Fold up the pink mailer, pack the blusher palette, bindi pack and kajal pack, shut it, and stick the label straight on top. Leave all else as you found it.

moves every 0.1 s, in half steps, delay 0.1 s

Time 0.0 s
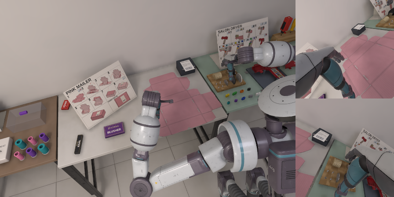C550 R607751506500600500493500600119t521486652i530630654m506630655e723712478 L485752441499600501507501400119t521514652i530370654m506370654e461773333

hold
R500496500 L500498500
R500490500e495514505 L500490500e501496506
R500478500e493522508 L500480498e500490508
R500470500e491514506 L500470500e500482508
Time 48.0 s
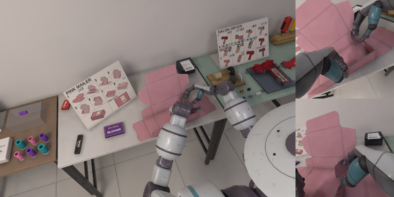C550 R537776469434571475464500593044t521526654i530590655m506591654e626774360 L515777429505599487536486408000t523452653i530435654m507435654e478772320

R530468489e534498499
R567452489
R576454493i500501500
R582460509498500502500
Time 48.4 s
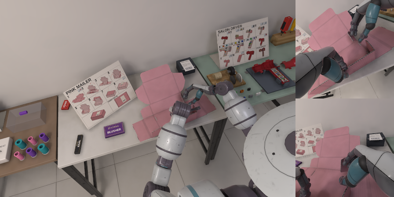C550 R539771467434571475464500593044t521526654i530590655m506591654e631773360 L515777429505599487536486408000t522452653i530435654m507435654e478772320

R583474523499498504500
R584488539497498507500
R582498547496500509500
R570502546494500510500
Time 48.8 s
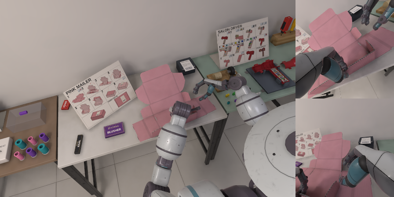C550 R557764471432569474463499593045t521525654i530590655m506591654e641770362 L515777429505599487536486408000t522452653i530435654m507435654e478772320

R556504539495500507500
R532502524
R512504510
R500502502500500500500
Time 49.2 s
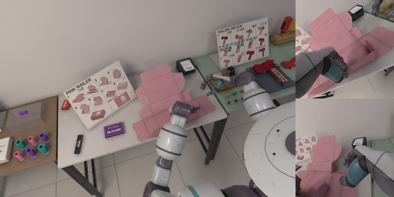C550 R569764478429564472463500593045t521525654i530591655m506591654e645767365 L515777429505599487536486408000t522452653i530435654m507435654e478772320

hold
R501504504500500502500t500498500i500502500m500501501 L500516498
R522510516502502508500t500495500i500505500m500505501 L501506496500498500500
R543518529503504516500t500492500i500508500m500508500e494508491 L503492495
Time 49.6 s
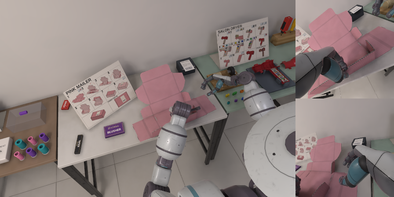C550 R569764478428564472463499593045t521525654i530591655m506591654e645767365 L515777429505599487536486408000t523452653i530435654m507435654e478772320

R560526538505506521500t500490500i500510500m500510500e492508490 L501468504495500497500e491484524
R557532537505506523500t500489500i500511500m500510500 L495446515490500494500e471458554
R540544524503506516500t500488500i500511500m500511500 L488434527484500493500e465440573
R515558511499504506500t500488500i500511500m500511500 L486436532482500492500e466432577
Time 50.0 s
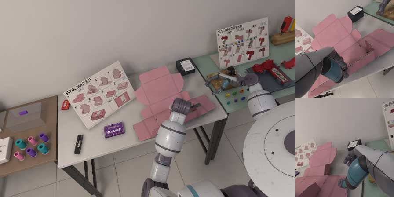C550 R578767484421556476466492594064t521516654i530601655m506601655e644768364 L515773429506599485536484408000t523452653i531434654m507435654e476768325

R500558502t500489500i500510500m500511500 L487440534482500494500e477438571
R493550497t500489500i500510500m500511500 L486452530487500495500e481448555
R479542490t500489500i500510500m500511500 L493476516491500496500e488472531
R466528485t501491500i500509500m500509500 L497492505e494490510
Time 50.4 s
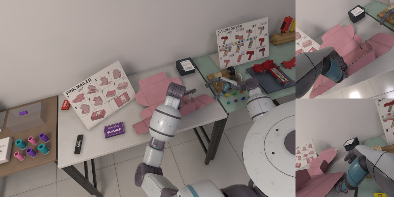C550 R581779487417552478469490594096t521500654i530616655m506617655e642770363 L513759435511595472535470411000t523452653i531434654m507435654e470756339

R461516482
R464506483 L500504498502500500500
R471500490498500498500 L507526484509500502500e479510472
R477498497494498499500 L512552471513500505500e472526447
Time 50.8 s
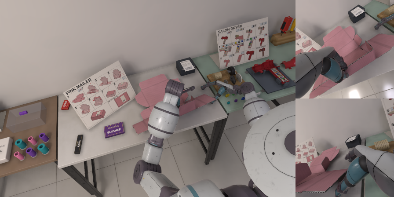C550 R574782484417552478469490595114t522491653i530626655m506625655e638772360 L512757436512595471535469412000t523452653i531434654m507435654e469754341

R482496502493498497500 L512572463518500506500
R480496502495498497500 L515576464520500508500
R482496502495498497500 L512568473518498506500
R479496505493496497500 L508556482513500505500
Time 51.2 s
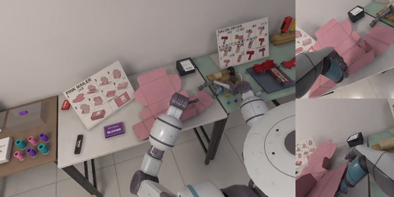C550 R569782484418552475468494594114t522490653i530626655m506625655e637772361 L515770430507598483536482408000t523452653i531434654m507435654e465761328

R462494523482492494500 L504540491509500504500
R443490539471486490500 L501528496507500503500
R426484537461480488500 L498520500t502469486i498519491m500509495
R417488522454478486500
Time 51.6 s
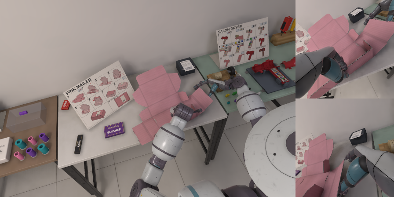C550 R563780486421552467463504593115t521490653i530625655m506625655e633765372 L516777428503600491537491408000t523452653i531434654m507436654e464765320

R411488507454474486500
R411488497459472489500t501501500
R416490492468474493500
R429494493477478497500
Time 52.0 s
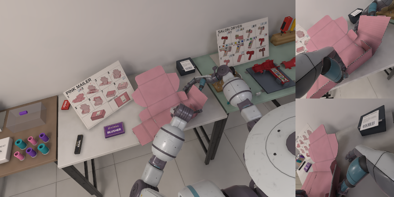C550 R544776487436539434447539575115t520490653i530625655m506625655e619747393 L516777428503600493537492407000t522452653i525435653m506436653e464765320

R458496497487486499500t502501501
hold
R501500504502500498500t503502501
hold
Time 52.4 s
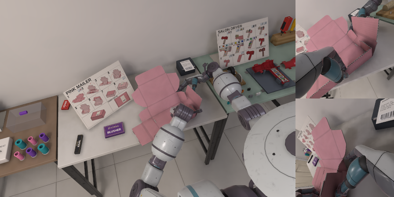C550 R535775485444531423439547564115t520490653i530625655m506625655e609736402 L516777428504600493536492407000t522452653i525435653m506437653e464765320

hold
R479502505500492498500
R462500504498482498500 L498518500498500498500
R458490497504480501500
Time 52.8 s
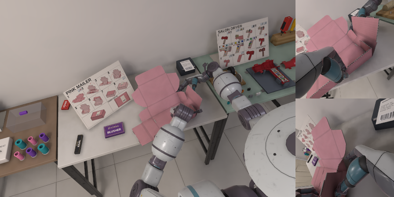C550 R535775485446532422438547563114t521491653i530625655m506625655e608733403 L516777428503600493537492407000t522452653i525434653m506436653e464765320

R473488488513482503500
R495490477515488505500
R508484470513496505500
R512488463509500504500
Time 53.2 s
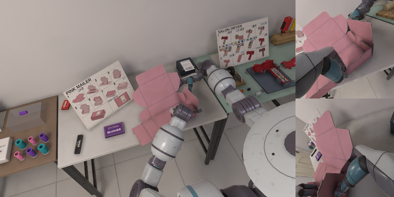C550 R529773483455536418429542557114t522491653i530626655m506625655e602728406 L516777428504600493536492407000t522452653i525434653m506437653e464765320

R512486463507504503500t501500500
R510486463505510503500
R510488463504518501500
R504492464504530499500t500499500
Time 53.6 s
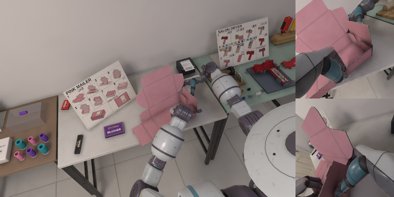C550 R532770476454541421430537561114t522491653i530626655m506625655e611745394 L516777428504600493536492407000t522452653i525435653m506437653e464765319

R495496468508540498500i499499500
R487506470515542501500
R486512472524540505500m500500499
R487518476528530508500t501505501i500498501m500499500
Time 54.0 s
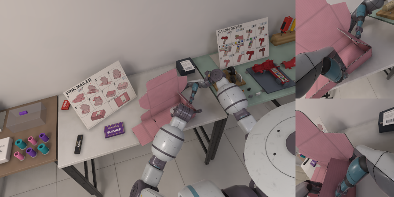C550 R531769469436548440449532580115t521490653i529625655m506627655e619762378 L516778428504600493536492407000t522452653i525435653m506437653e464765319

R490520482527520510500t500508502i501496501m500498500e523548429
R492514490518510506500t499506501e522524460
Rt498503501i500498501
Rt498500500i500501500m500501500
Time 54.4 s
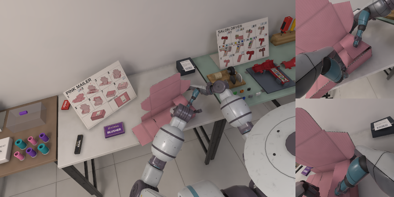C550 R530772466425553459461515591109t523494654i530623655m506625654e624772364 L516778428504600493536492407000t522452653i525435653m506437653e464766320

R494506501t498499500i500501500
R494506501502502500500t498501500i500499500
R494504510502508498500t498512502i500492502m500496501 L498518500
R496504517499514496500t499525503i500484503m500492501 L497518503
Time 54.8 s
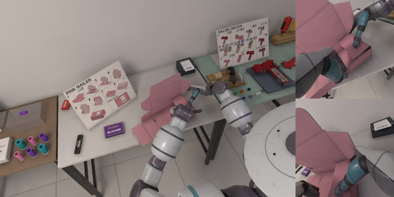C550 R529772467425552460462514591111t523493654i530624655m506626654e624772363 L516778428504600493536492407000t522452653i525435653m506437653e464765319

R501502522499520494500t499533503i500480503m500489501
R507502521498524492500 L497518505
R511502514500526492500t498518498i500490499m500493499 L497518503
R514502509502526491500t498511497i500493498
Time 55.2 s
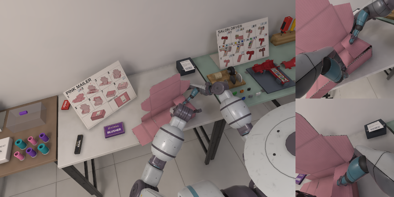C550 R530771470422554469475517595069t524521658i530605659m506615656e623773362 L516777428504600493536492407000t522452653i525435653m506437653e464765320

R516502507502528489500t498508497i499494498m500496499e518512480
R515502505504528489500t497512495i499485497m500489499e533506484
R519500494509522494500t498522491i499476494m500477497e532512470
R521498483515518501500i500476495m500476498
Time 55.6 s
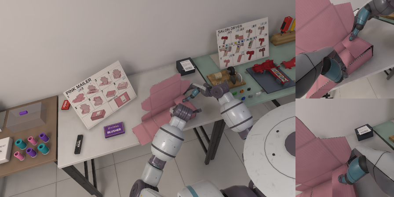C550 R532771472421559483492518598055t526529655i530600657m506610654e626775358 L516777428504600493536492407000t522452653i525435653m506437653e464765320

R519500475517516502500t497507497i500486497m500486499
R516498470519514504500t495494502i500493499m500492500
R509496467527504510500t494489503i500496499m500494499
R503498467536494517500t494487504i500497500
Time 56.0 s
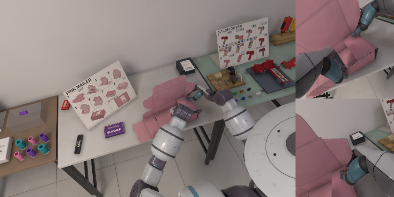C550 R537769469420560503507505600026t528545649i530589654m505595655e629780347 L516778428504600492536491407000t521454653i526437652m506437653e464765320

R499498467542486522500t494486503i500497499m501494499
R497498468542484522500t493487503m501494499 Li503513494
R490502472531476510500t492488502i500494499m502493499
R480506476521466495500t491489502
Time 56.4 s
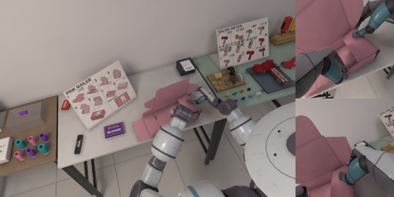C550 R538765464412547513502478597040t530538651i530598655m504600655e639782337 L516778427504600492536491407000t521457653i527439652m506439652e464766319

R475506479517460486500m503490499e590444574
R472510475515456482500i500488499e570442577
R467512472506454472500t490495501i501484499m503486499
R463516473497456458500t490499500i501479499m504482498
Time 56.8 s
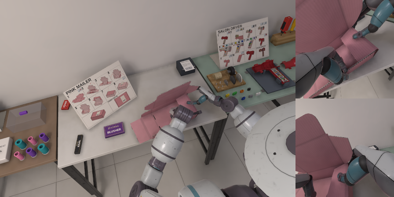C550 R537764462414551501480466592053t532534652i529607655m502608655e656773349 L515779427502600494537493407000t520458653i529439652m506439652e463766318

R459520472493454450500t491507498i501473498m505478497
R461524472495450448500t492516496i501466497m505474496
R474522475500448455500t493522494i502461495m505472495
R484522475504448462500t493517495 L498498521497500497500
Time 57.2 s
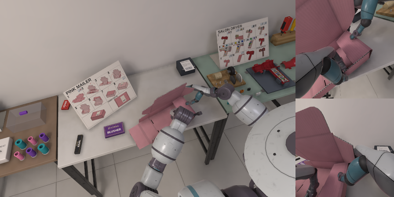C550 R533764461435574480451479584051t531539651i527610654m501610656e658759370 L516780426503600493537493407000t517461654i529442651m507444650e463766317

R486524472506446464500t494506498i502465496m505475495 L498498521t510458485
R484518475508442463500t496493502i502475497m503485497
R486520472511438465500t496467507i502494501m502498499 Lt514457485
R488524474514436470500t497467506i504496501m502502500
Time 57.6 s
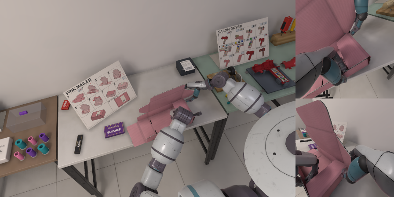C550 R534765461462588471425489565024t524551647i526598654m504593654e654747385 L515780426504600493537492407000t510463654i529446649m507444650e463766316

R498504500495512507500t499471503i506493501m503502500 L498502500500500500500
R496502499t500488501i509487501 L500502500
Rt500499500i506488500 Lm500503499
Rt500504500i504489499m499500500
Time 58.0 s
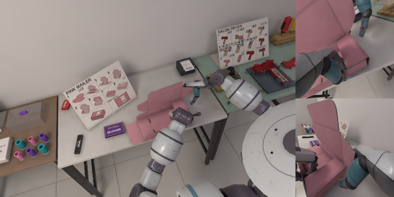C550 R535765463464589472425490565062t521516653i529600655m507596654e654747386 L515780425504600494537493407000t512459653i529443650m507441651e463767315

Ri503490499
R493512487499486494500 L499502513
R489524468504458483500 L501500524496502499500
R484532456509434474500i502490499 L503498532493502497500
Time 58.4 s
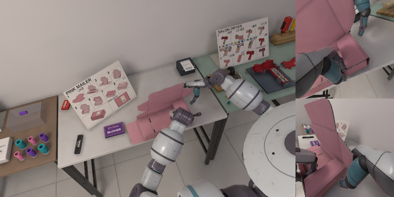C550 R535764463466589472423490563057t521519653i530598655m506596654e654745387 L515780426504600494537493407000t512459653i529443650m506441651e463767315

R483534461512428473500i504484499 L503496532
R486536466516430478500i506479500m501498500 Lm500502499
R494532471517430484500i509474500m501497500
R496530470516428488500i511472499
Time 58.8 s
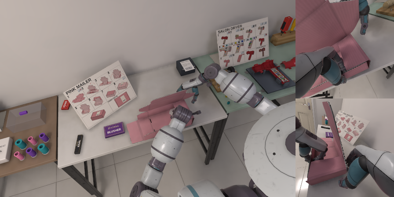C550 R535765462487596474406497534063t521520653i522608653m505598655e646738396 L515781427504600492536491407000t509464654i529448648m507445650e464766317

R494528471513426495500i512472499m501500500
R488526474513426501500i511484498 Lt520455485
R486520481512430508500i507509504 Lt521457486i500499500
R487514487511436512500i506522507
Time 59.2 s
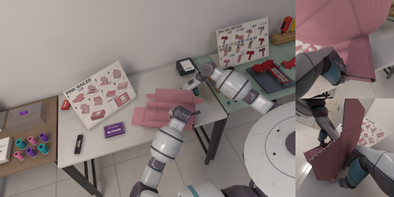C550 R537769463500599488401498488038t521520653i529561646m506595655e641735400 L515781428505600492536491407000t503461652i529451646m506441651e463766317

R487518488506448519500i509531510
R484526483499460523500i506534509m502504501
R480534476491472526500i505532509m502507501
R478538472487484523500i505546509m502510501
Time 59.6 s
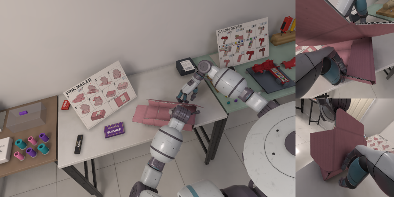C550 R535769464489599493412487455035t521520653i532563646m504588653e635734401 L515781428505600492535491407000t503460652i529450646m506440652e463766317

R480536474491490514500i504544510m502514502
Ri505559508m502515503
R480536476i504559508m502515504
R480536476500496498500i504565505m503516504
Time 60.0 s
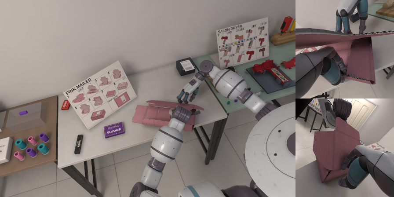C550 R535770463478597486417474451036t521520653i531564646m505589652e632736400 L515781428505600492536491407000t502460651i529450646m506440652e463766317

Ri505565502m502514503
Ri504564502
Ri503563501m502513503
Ri502562501m502513503
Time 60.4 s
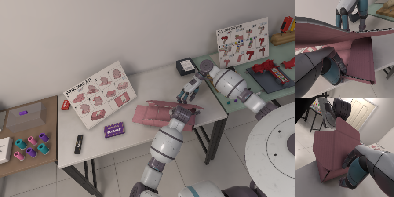C550 R535769463478597486417474451043t521520653i530572649m506595653e632735401 L515781427505600492536491407000t502460651i529450646m506440652e463766317

Ri502562501
Ri502562501m502513504
hold
hold
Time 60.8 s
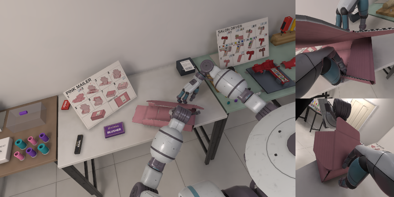C550 R535769463477597487417474451044t521520653i529573649m506596654e633735401 L515781427505600492536491407000t502460651i529450646m506440652e463766317

R479538480
R482532485
R486528491m502511503
R486524493i503553500m501508502
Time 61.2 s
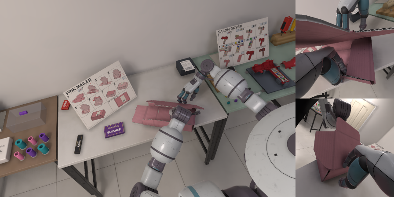C550 R536769464477596486417473451049t521520653i529580650m507600656e632735401 L515781427505600492536491407000t502460651i529450646m506440652e463766317

R493522495i504546498m500501500
R502526500i508526497m499492498
R507520505i510508500m499490498
R506512507i511501501m499492498
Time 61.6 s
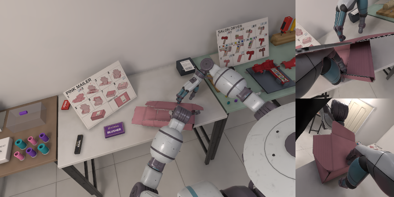C550 R535768466476596485417471452075t521520653i524626651m507604657e631735402 L515781428505600493536492407000t504458651i529450646m506438653e464766317

R510504510i511494503m499495499
R516502515i509485504m500498499 Lt520464487i500501500
R526500523i507482504 Lt519465488m501510495
R534500532i503477503
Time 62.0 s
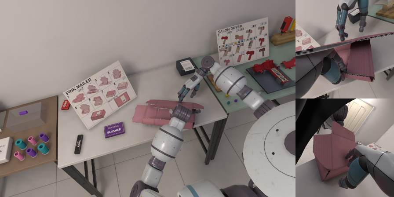C550 R537766469477596485417472452070t521520653i532625653m506596655e631732403 L516780429505600493536492407000t505455651i529449647m506436654e464766319

R537496537501498496500i500477501
R537494539499502496500i499480499 Lt518468488i500503498m500513493
R539490537493512495500i498489498
R540490532489522494500i497498499
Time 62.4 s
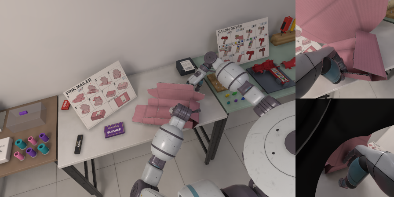C550 R545765476479596485417474451055t521520653i534596655m506596654e630727406 L516780430505600492536491407000t506454651i529448647m507435654e464765320

R536490525482534492500i497503500e531492499
R533494519475544489500e541502493
R532496514473548490500e544510486
R531498512473548490500e545514482
